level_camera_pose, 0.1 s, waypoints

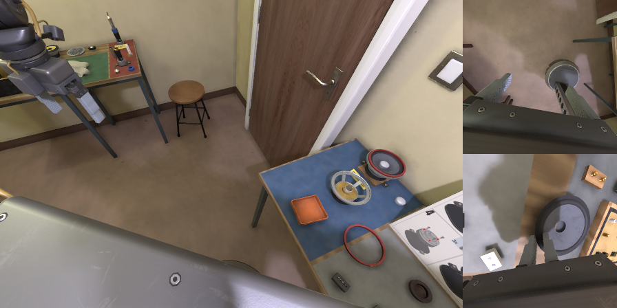R 524 689 -308, 26 94 -22, 72 -34 -60, 15. L -360 300 340, 0 100 0, 96 0 -27, 110. Camera 1509, 0 81 59, 100 0 0
R631672173526594478572466440015 L410575335500600500596500473110

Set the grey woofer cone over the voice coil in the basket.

R632660181529594484581467453000
